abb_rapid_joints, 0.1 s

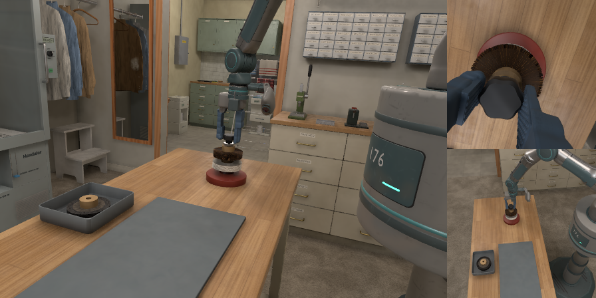R joints 56 62 87 -2 31 -120, 363 -509 968, -1 -1 -100, -91 42 1, 40. Torso joints 433. Base. Camera 486 474 1202, -9 -96 -26, -100 7 7
MoveAbsJ [56.5,61.5,87.1,-1.7,31.1,-120.4], vmax, fine, tool0;
g_MoveTo 40.4;
Set_torso [432.6];
Set_base [0.0,0.0,0.0];

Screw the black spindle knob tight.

MoveAbsJ [55.8,61.4,87.6,-0.4,30.9,-90.3], vmax, fine, tool0;
g_MoveTo 30.4;
